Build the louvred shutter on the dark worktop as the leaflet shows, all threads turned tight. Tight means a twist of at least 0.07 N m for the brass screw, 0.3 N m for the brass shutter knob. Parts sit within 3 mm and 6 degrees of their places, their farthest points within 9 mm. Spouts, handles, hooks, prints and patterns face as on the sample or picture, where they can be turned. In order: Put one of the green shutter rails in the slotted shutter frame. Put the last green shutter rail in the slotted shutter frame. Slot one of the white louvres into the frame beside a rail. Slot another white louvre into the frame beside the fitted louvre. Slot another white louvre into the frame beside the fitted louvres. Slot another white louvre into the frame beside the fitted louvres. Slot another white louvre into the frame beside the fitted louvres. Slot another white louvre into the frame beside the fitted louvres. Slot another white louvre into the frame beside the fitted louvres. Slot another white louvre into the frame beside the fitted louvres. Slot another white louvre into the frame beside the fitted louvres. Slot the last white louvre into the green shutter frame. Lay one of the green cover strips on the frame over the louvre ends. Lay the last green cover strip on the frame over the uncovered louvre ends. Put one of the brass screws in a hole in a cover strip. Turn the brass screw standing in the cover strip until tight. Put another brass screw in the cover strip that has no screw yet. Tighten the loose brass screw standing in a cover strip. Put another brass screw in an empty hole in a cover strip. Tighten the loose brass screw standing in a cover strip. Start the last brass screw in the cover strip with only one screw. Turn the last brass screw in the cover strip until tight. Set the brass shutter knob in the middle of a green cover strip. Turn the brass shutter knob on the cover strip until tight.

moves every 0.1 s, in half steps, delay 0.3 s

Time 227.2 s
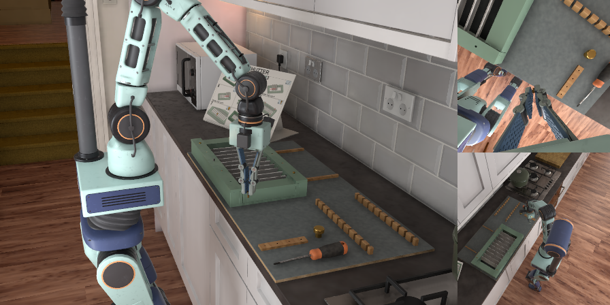C521 R513639563500600500596500471007e448513583

R484500557501428498500
R485500560502428501500
R486500558502428501500
R483500559502426501500
R483498559502426501500
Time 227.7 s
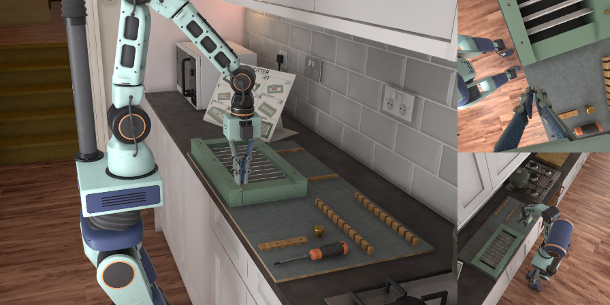C521 R509639579501600500592499539007e442512583

R484498557500428500500
R484500557500430500500
R486504554502434501500
R488508545502442501500
R490514533502458501500
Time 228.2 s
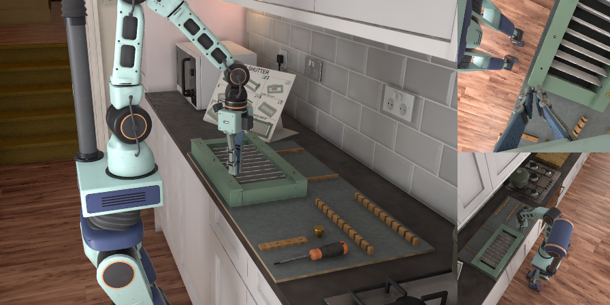C521 R504639595500600499545500589007e439511584

R493516521502472501500
R497516510
R501512503501496498500
R500506500
hold
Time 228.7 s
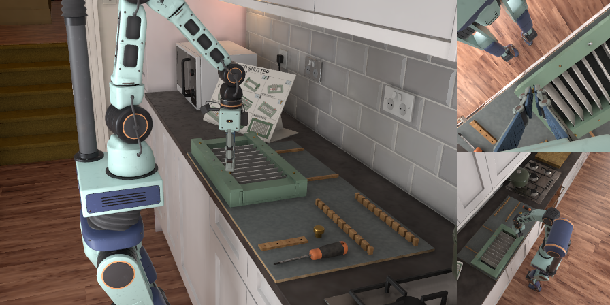C521 R501642605500600500505500600007e441512586

hold
hold
R501502498
R501506498499500502500
R504510497
R504512497
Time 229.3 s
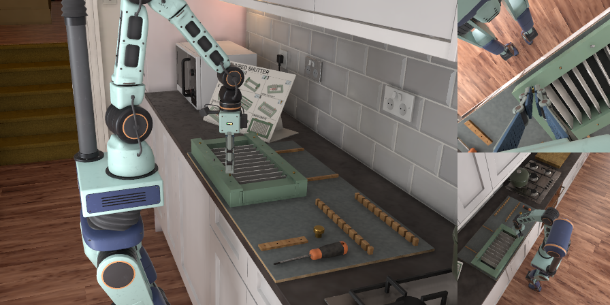C521 R501643605501600500504500600007e441512587

R502512496
R501512498
R500512500
R499510502
R500508500
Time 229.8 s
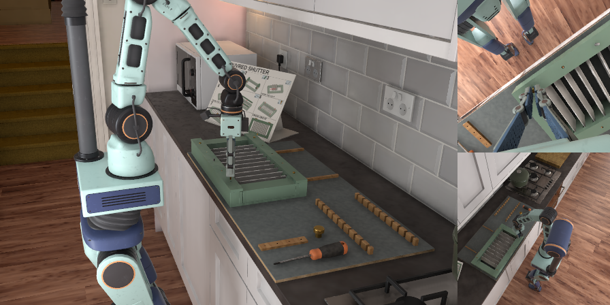C521 R502647604500600500504500600007e445512588

R500506500
hold
hold
hold
R500502500
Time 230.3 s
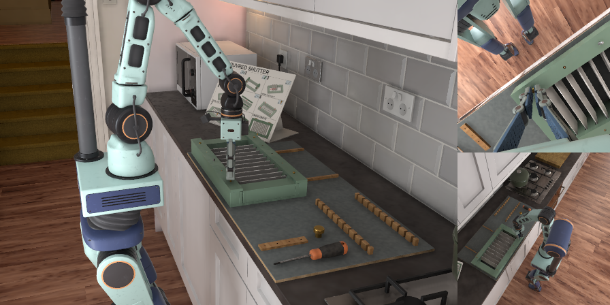C521 R502649604500600500504500600007e446513589

R500504500
R500508500
R500510500
R500508500
R500504500
hold
R500502500
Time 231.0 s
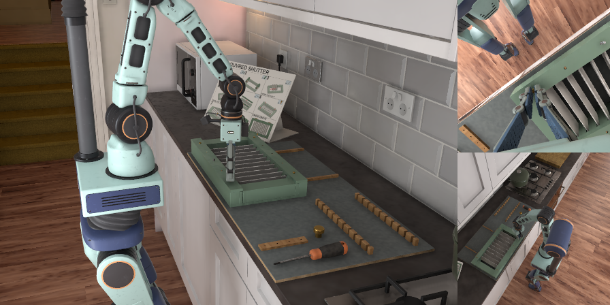C521 R502650604500600500504500600007e448513590

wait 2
R500502500499524502500
R500502500499552502500
R500502500498580499500
R500502500498602499500
R500502500497612501500
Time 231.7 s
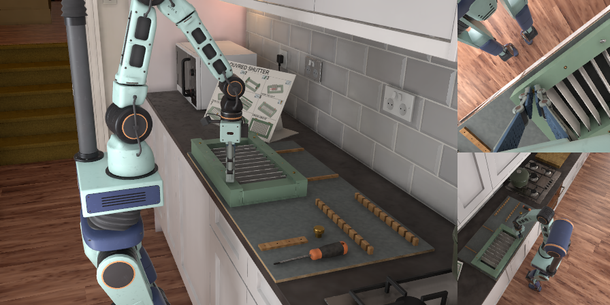C521 R502650604500600500517500599007e448513590

R500500500497612501500
R500500500498614499500e498500513
R500500500497610501500
R500500500497588501500
R500498500500564500510
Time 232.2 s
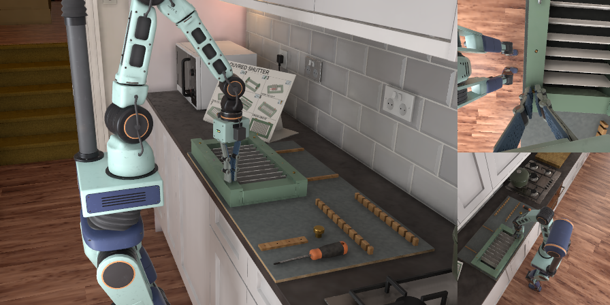C521 R502651604500600500591500542007e447513592

R500498500500534500506
hold
hold
R501498498500500500500
hold
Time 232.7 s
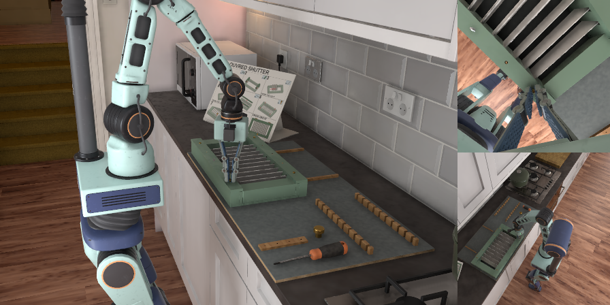C521 R502651604500600500598500482013e447513593

hold
R500502500
R500504500
hold
hold
R500500500
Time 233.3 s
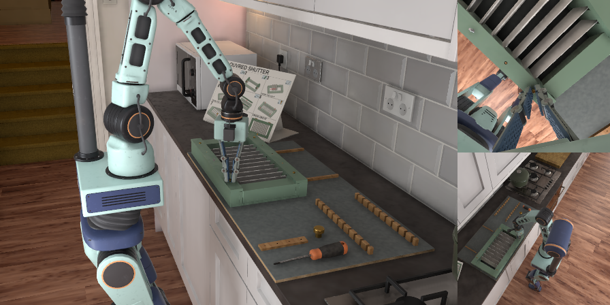C521 R502651604500600500598500482013e448513593

R500496500
hold
R501498498
R501502498
R500504500
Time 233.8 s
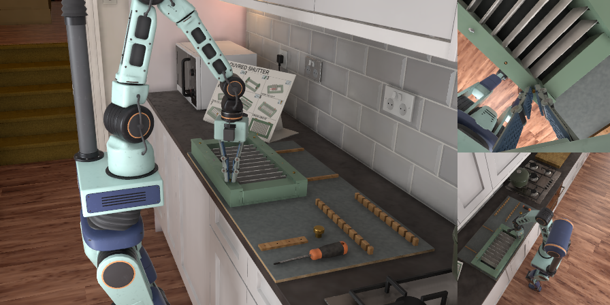C521 R502651604499600500598501482013e447513593

hold
hold
R500498500
R500492500
R500494500
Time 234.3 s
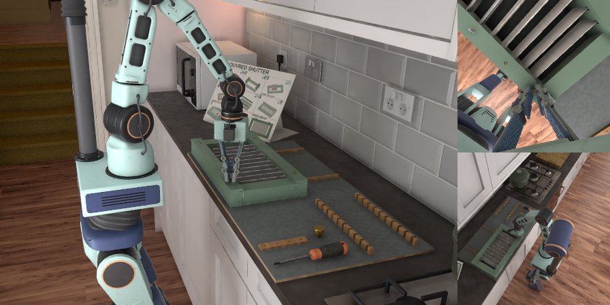C521 R502651604500600500598500482013e448513593

R501498498
R500502500
R500504500
hold
hold
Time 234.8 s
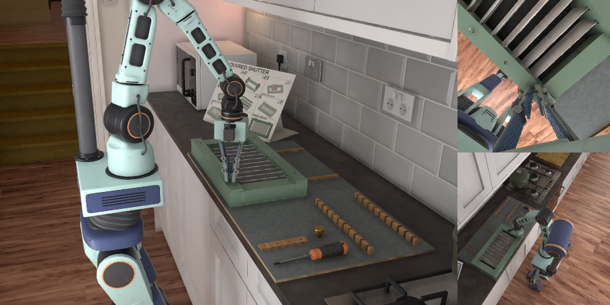C521 R502651604500600500598500482013e448513593

R504500497
R507496499
R508496506
R508496515
R500496518
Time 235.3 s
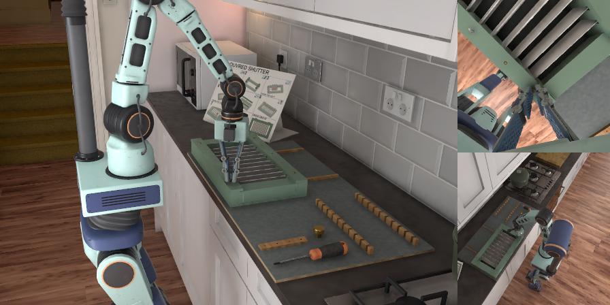C521 R502651604499600500598501482013e448513593

R491496513
R487496500
R490496488
R490498479
R492500476
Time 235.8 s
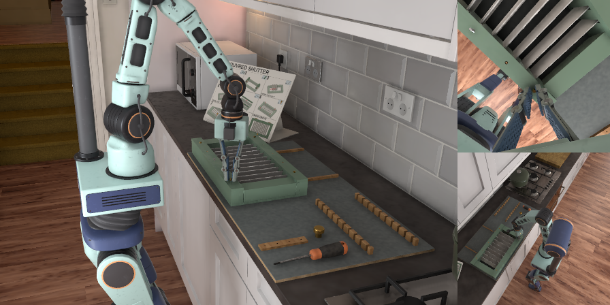C521 R502650606500600500598500483014e447513593

R500500482
R511500492
R512500506
R507500517
R506500523
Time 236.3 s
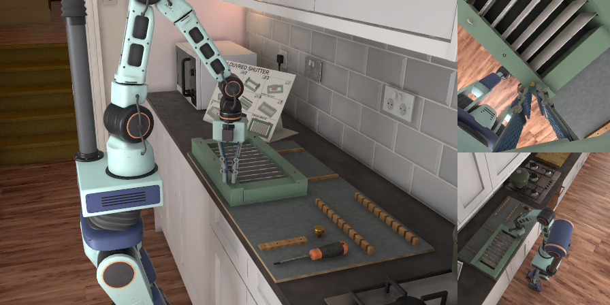C521 R502650602500600500598500483014e447513592

R507500526
R497500519
R489500508
R486500493
R491500482
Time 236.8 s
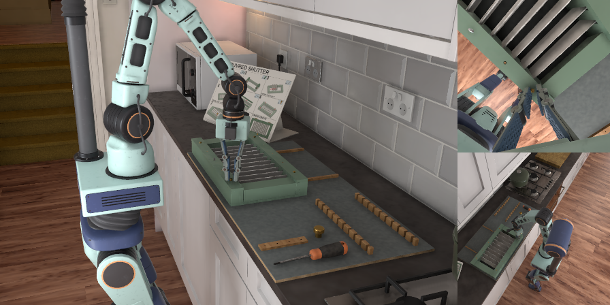C521 R503650606499600500598501482014e448513593

R490500475
R492500476
R502500483
R511500492
R512500506
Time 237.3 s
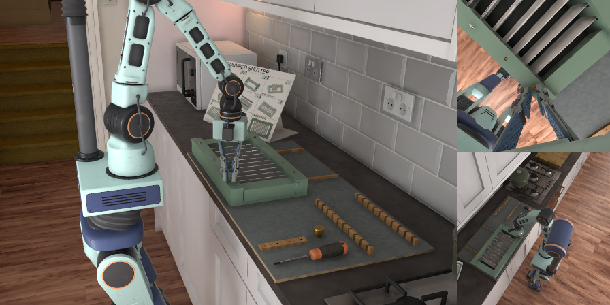C521 R501650603500600500598500482014e446512591

R507500517
R505500525
R507500526
R498500517
R489500508
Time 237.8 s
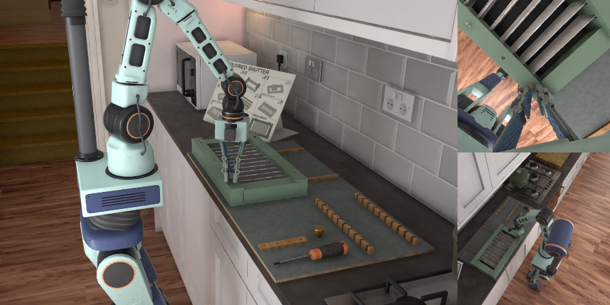C521 R503650604499600500598501482014e448513593

R486500493
R491500482
R490500475
R492500476
R500500482
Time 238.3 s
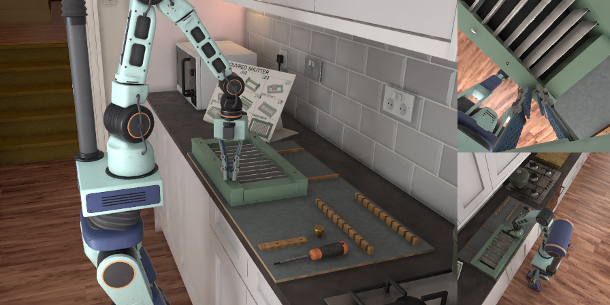C521 R502650605500600500598500483014e446513592

R509502491
R512502506
R509500518
R506500523
R506500523
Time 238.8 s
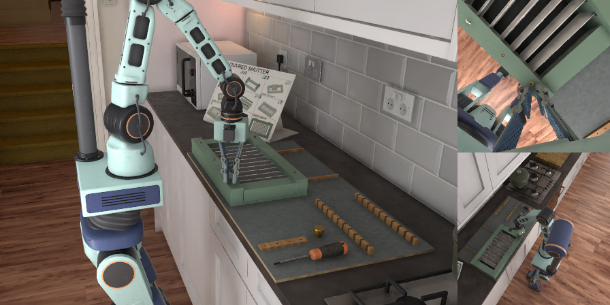C521 R502650602499600500598501482014e447513592

R498500517
R489500508
R486500493
R491500482
R490500475
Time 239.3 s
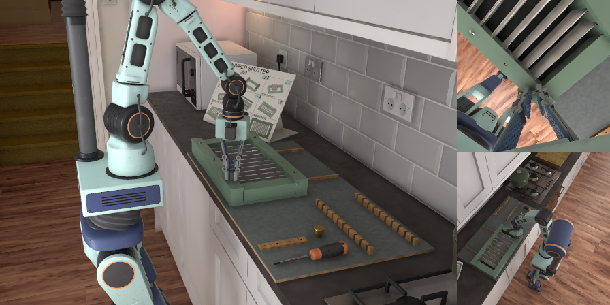C521 R502650607499600500598501482014e447513593

R492500476
R500500482
R511500492
R512500506
R508500515
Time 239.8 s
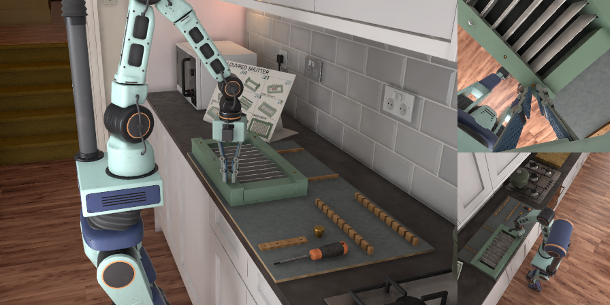C521 R502650602500600500598500482014e446512591

R499500515
R497500510
R496500503
hold
hold
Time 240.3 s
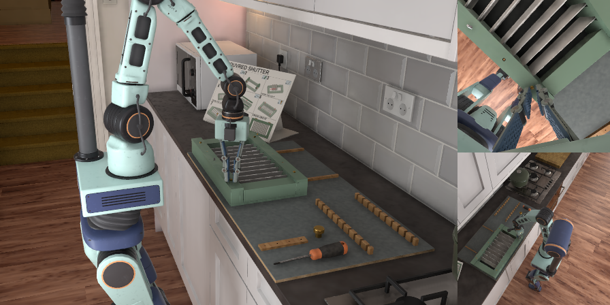C521 R502650604499600500598501483014e447513592

R499500502500500500503
R499502502
R500502504
R502502505
R502502505
R501502503500500500484
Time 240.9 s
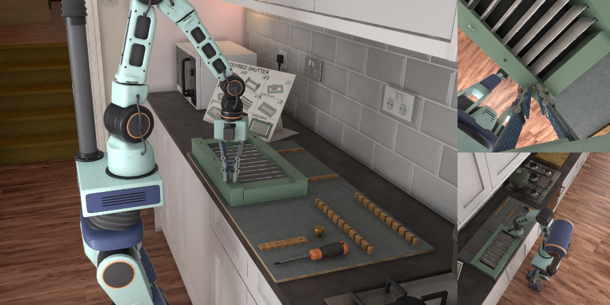C521 R502650605500600500598500483017e447513593

hold
hold
hold
hold
hold
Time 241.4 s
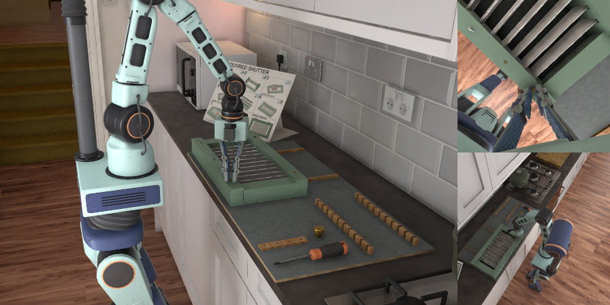C521 R502651605500600500598500482008e448513593

R500500500500504500500
R500500500500524500500
R500500500500546500500
R500500500500574500500
R500500500498596499500e495502513
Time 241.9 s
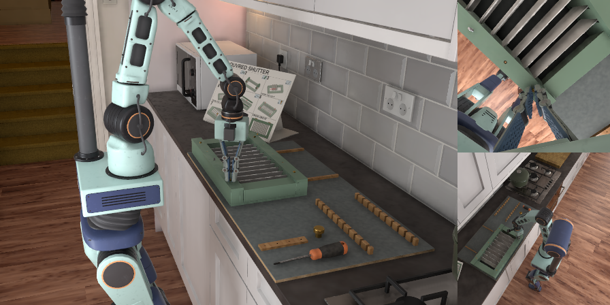C521 R502651605500600500598500479007e448513593

R500500500498606499500
R500500500498608499500
R503500499498608499500
R503500499498608499500
R503500499497608501500
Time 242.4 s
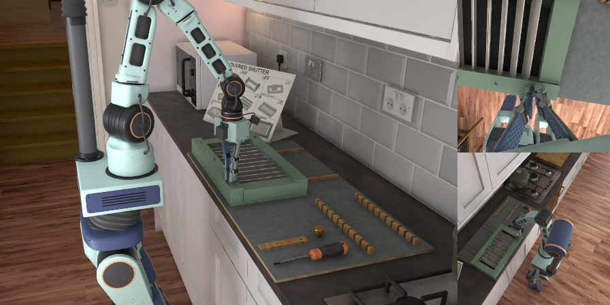C521 R502651606500600500552501415007e447513595

R501500498497608501500
R502500496498608499500
R502500496496608500500e496504521
R502500496496608500500
R502500496497608501500
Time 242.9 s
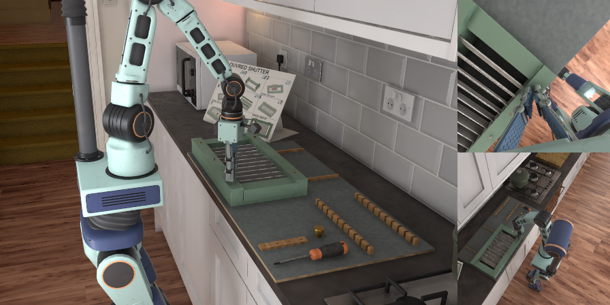C521 R502651606499600501454501411007e446513597

R500500496498608499500
R500500496498608499500e493504530
R500500496497606501500
R500500496497606501500
R500500496497608501500
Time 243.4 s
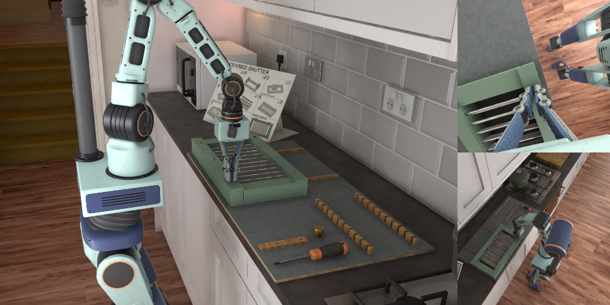C521 R502651606500600501400500493007e445514603

R498500495496610500500
R498500495497610501500
R498500495497604501500
R497500496497584501500
R497500496497562501500
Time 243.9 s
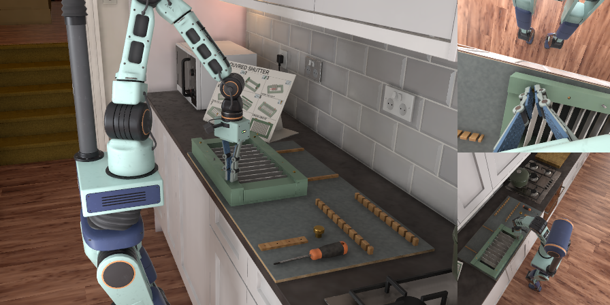C521 R502651606500600501442499581007e443517613

R497500496496532503500
R499500497497510501500
hold
hold
R497500496499498502510
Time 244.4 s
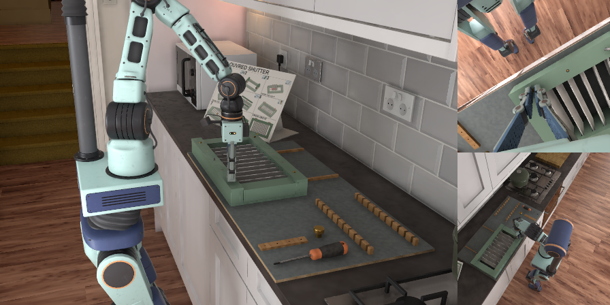C521 R503651606500600501496499600007e441520622

R497500496499498502509
hold
hold
R502498501498496499500
R502496501500476500500
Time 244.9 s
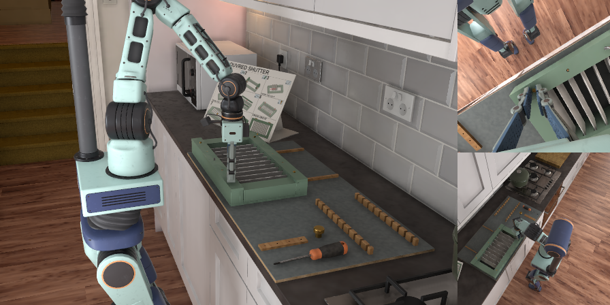C521 R502651605499600501496499600017e441520622

R499496502500448500500
R499498502500418500500
R497500501499394502500
R500500500501384503500
R500500500502384501500
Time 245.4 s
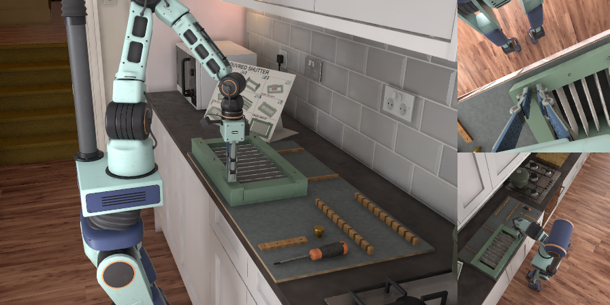C521 R502650606500600500469500595016e442518616

R500500500502382501500
R500500500502382501500
R502500501502384501500
R500500500502384501500
R500500500502382501500
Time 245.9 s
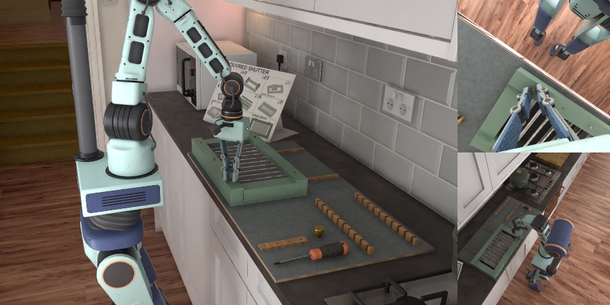C521 R502650606499600500400499505016e445514603

R498500499500382500500
R500500500500382500500
R500500500502384501500
R500500500502384501500
R500500500502382501500
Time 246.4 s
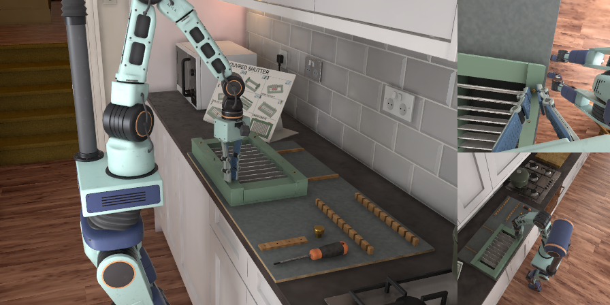C521 R502650606500600500452499412016e446513597

R500500500500382500500
R500500500500382500500
R500500500501382503500
R500500500501382503500e500502500
R500500500502382501500
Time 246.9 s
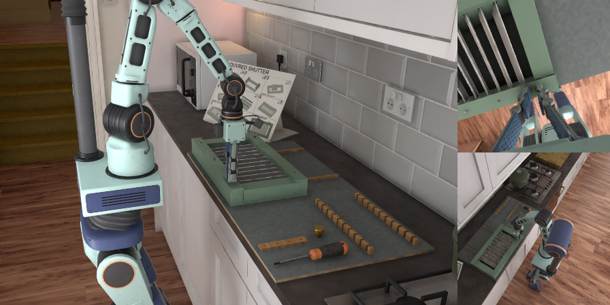C521 R502650606500600500547500412016e447513594

R499500502502382501500
R500500500500384500500
R500500500500382500500
R500500500502382501500
R500500500502384501500
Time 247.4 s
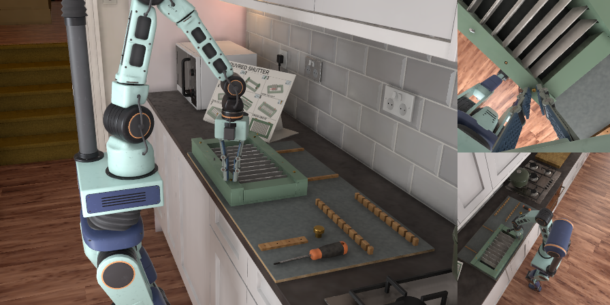C521 R502650606499600500600501504016e448513593

R500504500502384501500
R500506500502386501500
R500504500500406500500
R498502499500434500484
R498502499502464501500
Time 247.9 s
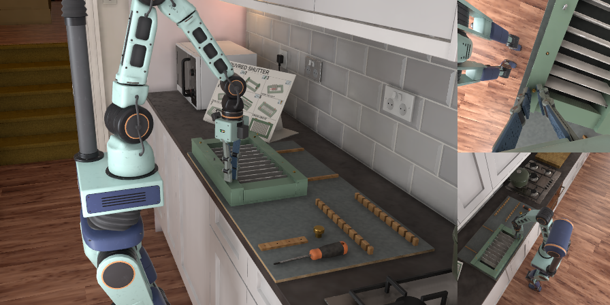C521 R502651606499600500541501591016e449513592

hold
hold
hold
hold
R500500500500504500500
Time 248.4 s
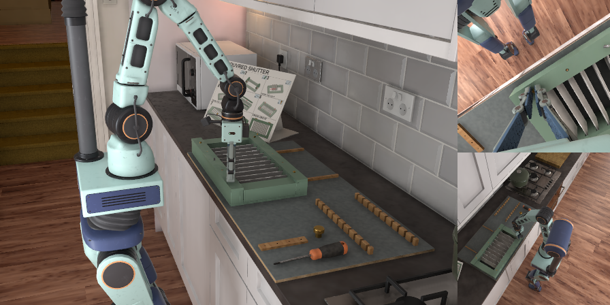C521 R502651606499600500500500600008e449513591

R500500500498524499500
R500500500498548499500
R500500500498576499500
R501500498498598499500
R501500498498608499500e498500513
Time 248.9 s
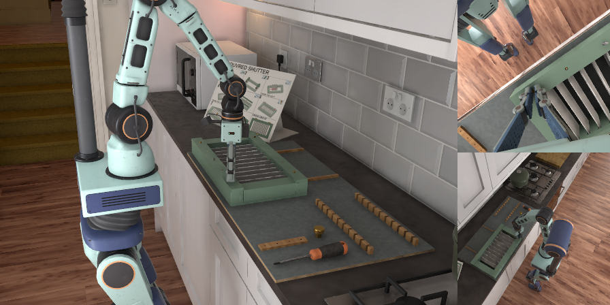C521 R502651606499600500519500598007e449513591

R501500498498608499500
R501502498498608499500
R501502498496608500500
R499502497496608500500
R499502497497610501500
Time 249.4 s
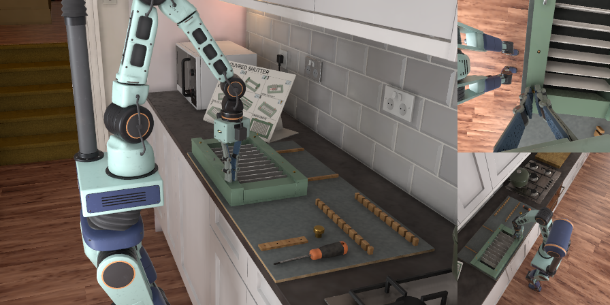C521 R502651606500600501592500539007e448513593

R499502497498610499500
R499502497497610501500
R499502497497610501500
R498502499497610501500
R498502499499610502500e497502519
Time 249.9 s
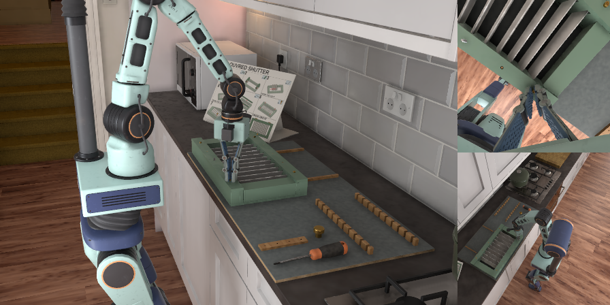C521 R502651606500600500581500441007e448513595

R498502499499610502500
R498502499499610502500
R498502499499610502500
R498502499497612501500
R498504499497610501500
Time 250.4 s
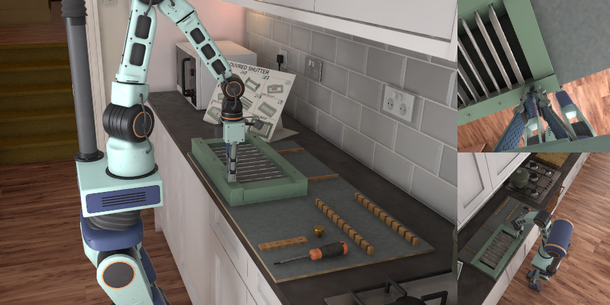C521 R503651606500600500501500400007e447514598

R498504499499610502500
R498504499497610501500e497506532
R500504500497610501500
R500504500497610501500
R500504500497608501500
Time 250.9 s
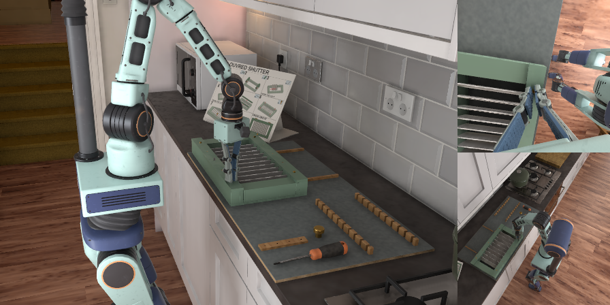C521 R502651606500600501414500449007e446514602

R500504500499606502500e492514550
R500504500499590502500
R500504500497564501500
R502504501497534501500
R502504501499512502500
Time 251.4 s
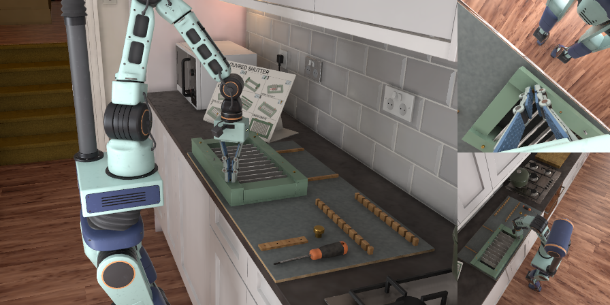C521 R502651606500600500413500550007e443517612

hold
hold
R500504500499548502500
R500504500497588501500
R502504501497568501500
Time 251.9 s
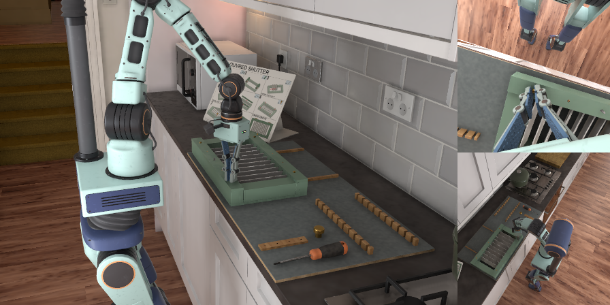C521 R502651606500600500422500563007e443518614

hold
hold
hold
R503504499499500502510
R503504499500500500509
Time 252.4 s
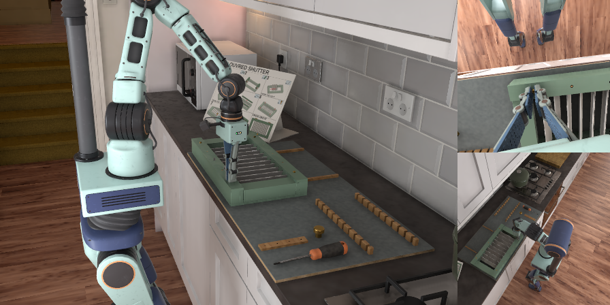C521 R502651606500600500456500590007e441520621

hold
hold
R501502503497486501500
R501496503499464502500
R500494500500436500500
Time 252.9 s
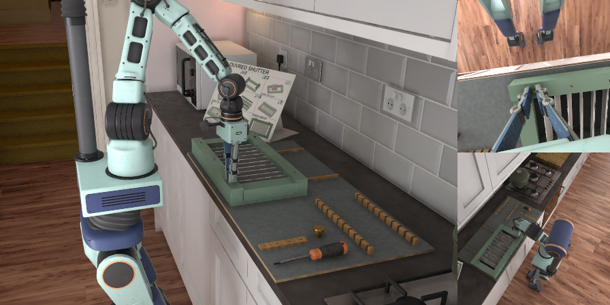C521 R502651605500600501457499590015e441520621

R501496498500410500500
R500498500502394501500
R499500502502390501500
R500500500500390500500
R500500500500390500500
